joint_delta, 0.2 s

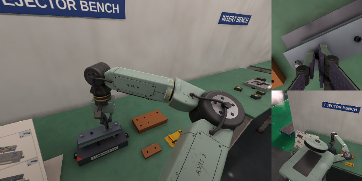R joints 65 112 -67 119 -59 97 -105, 597 8 126, 0 1 -100, 26 96 1, 6. Torso joints 590. Base. Camera 243 -25 495, 84 -24 -49, -27 -96 0

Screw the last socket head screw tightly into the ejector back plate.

R507511494505505486790501 T501 B500500500
